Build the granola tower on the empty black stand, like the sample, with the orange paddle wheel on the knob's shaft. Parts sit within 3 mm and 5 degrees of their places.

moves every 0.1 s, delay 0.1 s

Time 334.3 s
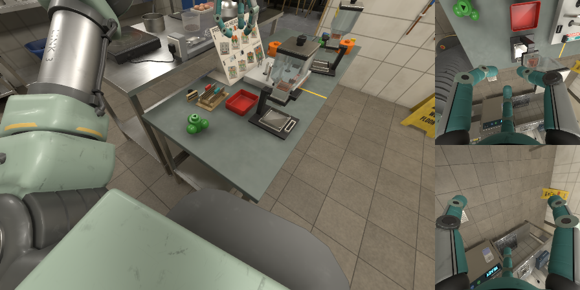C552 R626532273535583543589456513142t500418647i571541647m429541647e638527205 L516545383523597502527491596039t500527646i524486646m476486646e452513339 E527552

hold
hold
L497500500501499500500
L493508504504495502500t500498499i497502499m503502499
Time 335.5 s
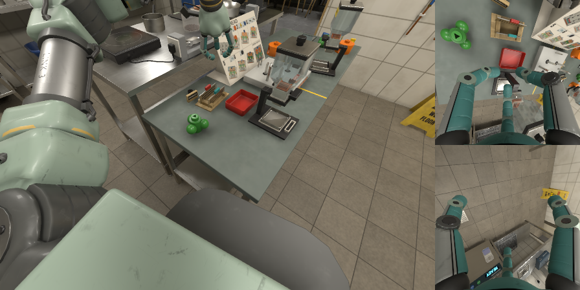C552 R626531273535583543589456513142t500418647i571541647m429541647e638527205 L500569399509591539484462591033t500525646i521488646m479488646e434526342 E527552

L457561537511477488500
L456561538507479485500
L456561538503481482500
L455561539499483480500
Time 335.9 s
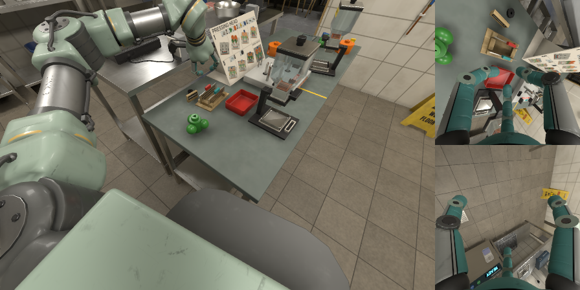C552 R626531273535583543589456513142t500418647i571541647m429541647e638527205 L486588411509585552457457579035t500526646i522488646m478487647e423542342 E527552

L455561539495485478500
L456559538491487477500
L458556536488489476500
L464550532487491477500
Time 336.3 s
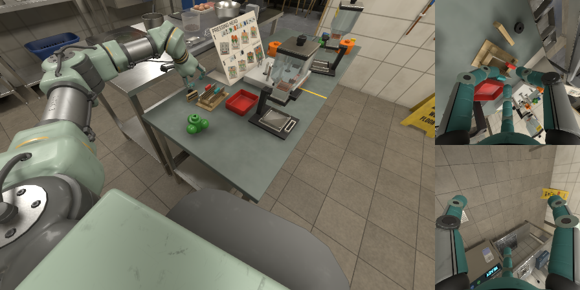C552 R626531273535583543589456513142t500418647i571541647m429541647e638527205 L473608423521585549436474573035t500526646i522488646m478487647e416556340 E527552

L470545526487493480500
L480538518490496486500
L488531510494498491500
L494519504498499496500
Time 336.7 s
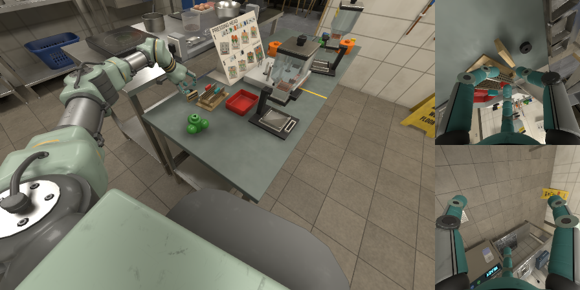C552 R626531273535583543589456513142t500418647i571541647m429541647e638527205 L465622432535585539428498570035t500526646i522488646m478487647e420566341 E527552

hold
L499502499
hold
hold
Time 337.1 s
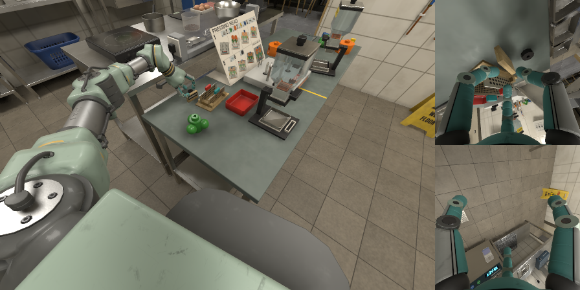C552 R626531273535583543589456513142t500418647i571541647m429541647e638527205 L464626432537585538428500569035t500526646i522488646m478487647e423569342 E527552

hold
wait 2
L502497498
hold
hold
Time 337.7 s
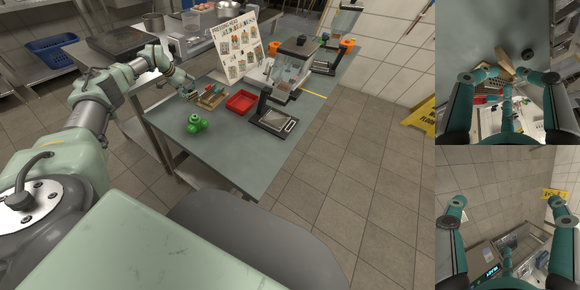C552 R626531273535583543589456513142t500418647i571541647m429541647e638527205 L464626432537585538428500569035t500526646i522488646m478487647e423569342 E527552

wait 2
L500505498
L500512498
L500521498
L500524498
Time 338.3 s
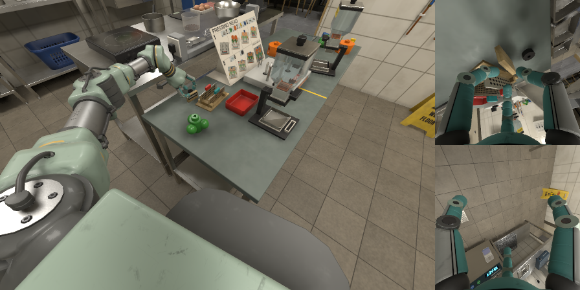C552 R626531273535583543589456513142t500418647i571541647m429541647e638527205 L464627432537585538428500569035t500526646i522488646m478487647e423570342 E527552

L500522498
L499517498
L499510498
hold
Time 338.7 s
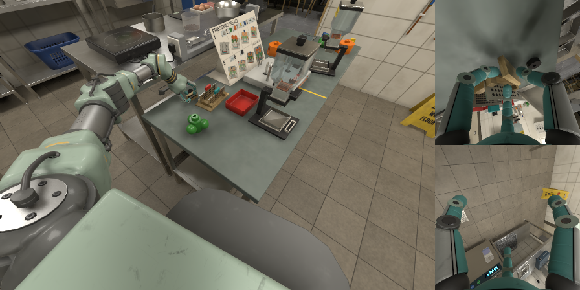C552 R626531273535583543589456513142t500418647i571541647m429541647e638527205 L464635432537585538428500569035t500526646i522488646m478487647e425574342 E527552

hold
hold
hold
Lt500495500i496502500m504503500
hold
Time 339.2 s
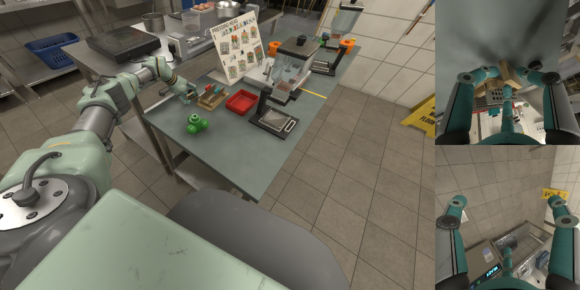C552 R626531273535583543589456513142t500418647i571541647m429541647e638527205 L464636432537585538428500569035t500525646i522488646m478487647e425574342 E527552

Lm505503500
Lt500495500i496502500m505503500
Lt500495500i496502500m505503500
Li496502500m505503500
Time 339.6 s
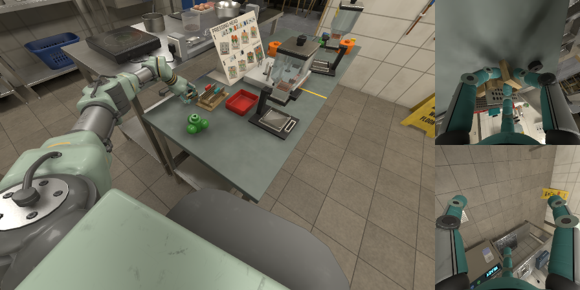C552 R626531273535583543589456513142t500418647i571541647m429541647e638527205 L464636432537585538428500569023t500519646i517490646m484491647e425574342 E527552

Lt500495500i496502500m505503500
Lt500501500i496503500m501500499
Lt500501500i496503500
Li495503499m499500499
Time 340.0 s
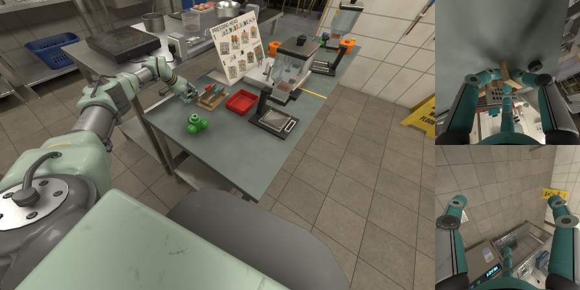C552 R626531273535583543589456513142t500418647i571541647m429541647e638527205 L464636432537585538428500569017t500518647i514491647m487492647e425574342 E527552

Li495503500
Lt500495498i496503498m504503498
Lt500487494i488508492m513508493
Lt500480490i481512486m521513487
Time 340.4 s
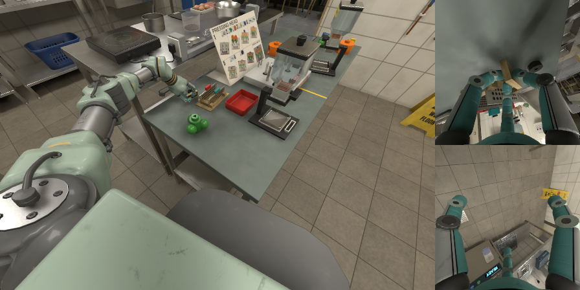C552 R626531273535583543589456513142t500418647i571541647m429541647e638527205 L464636432537585538428500569013t500518647i509493647m488492646e425574342 E527552

L500495498t500480489i481514485m519513487
L500488499m516512488
L500479499
L500469499t500481490
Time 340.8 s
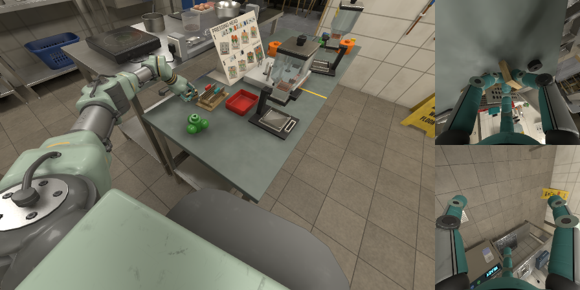C552 R626531273535583543589456513142t500418647i571541647m429541647e638527205 L464635432537585538428500569006t500516646i505494644m494494643e425574342 E527552

L500465498
L500466498
L500473498
hold
